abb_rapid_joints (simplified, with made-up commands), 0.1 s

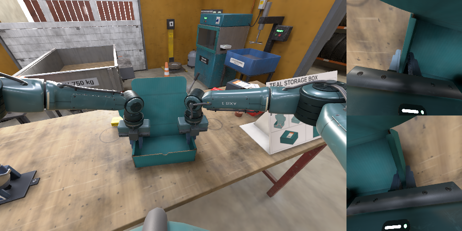R joints 92 29 -106 88 -89 75 -123, 500 -125 39, 1 0 -100, 3 -100 0, 9. L joints 102 19 -120 85 103 -70 62, 494 102 45, -1 9 -100, 2 -100 -9, 19. Torso joints 424. Base. Head -6 38. Camera 112 -10 486, 79 -8 -61, -10 -99 0
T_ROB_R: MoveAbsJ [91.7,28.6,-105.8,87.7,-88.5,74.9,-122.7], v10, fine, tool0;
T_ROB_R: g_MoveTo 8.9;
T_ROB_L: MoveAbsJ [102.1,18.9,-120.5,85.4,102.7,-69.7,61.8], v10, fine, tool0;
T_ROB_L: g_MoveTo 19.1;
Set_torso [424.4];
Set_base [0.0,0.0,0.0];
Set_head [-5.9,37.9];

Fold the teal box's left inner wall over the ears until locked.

T_ROB_R: MoveAbsJ [90.4,28.1,-106.6,86.7,-88.9,74.3,-123.1], v80, fine, tool0;
T_ROB_R: g_MoveTo 0.0;
T_ROB_L: MoveAbsJ [101.7,15.2,-124.0,82.9,101.7,-72.1,62.9], v150, fine, tool0;
T_ROB_L: g_MoveTo 0.1;
Set_base [0.1,0.2,0.0];
